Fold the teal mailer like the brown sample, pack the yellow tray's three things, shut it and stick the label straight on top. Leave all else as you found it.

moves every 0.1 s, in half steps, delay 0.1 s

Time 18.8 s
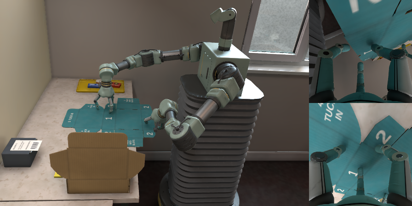C526 R444701625500600500599500510080t500452647i542524647m459524647e501630666 L515702598471574561408495462060t500538646i533481647m467481647e546653494

R504528502 L472472498
R504528502 L480448499498500501500
L483422500
Rt500501500 L476406500500498500500e466438497
Ri498499501 L466400500498492494500
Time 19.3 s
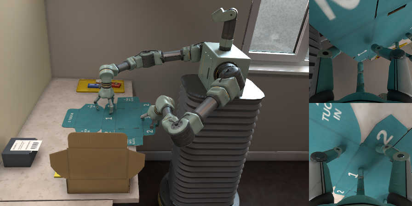C526 R444701625500600500600500510081t500452647i543525646m459524646e501630665 L510692598471574561408494462061t500538647i534479647m467481647e541645494

Ri498499502m499499502 L457400498498484487500i498503499
Rm498499502 L448404499496478483500i498504499
L440410498496474481500i496505499
Ri497499502 L433414498496472481500i496506499e455426526
L427418497495472479500i495505499
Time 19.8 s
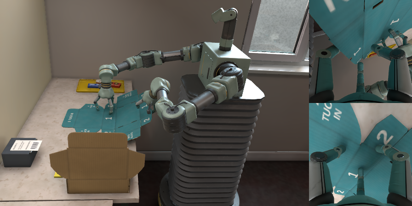C526 R444701625501600500600499510081t500452646i543525646m459524646e500630664 L501673597471578556413502451062t500538647i536479647m467481647e533633496

L422424496496470481500i494505500
Ri497498502 L416430495496470481500i494505500
Rm497499502 L411440494496468483500i493504500
L405446493496468483500
L402456492496468483500i494501499
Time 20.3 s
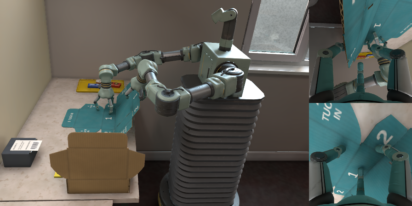C526 R444701625501600500599499510081t500452647i542524646m459524646e500630664 L484657595471584546427512433060t500538647i534483647m467481647e525618503

Ri496499501 L399462492494468485500i495500499
L397470491494468485500i495498499
L402478492495468486500i496497500
Ri496498501 L432488494495466486500i496497500
Rm496500502 L472496498495466489500i497497500
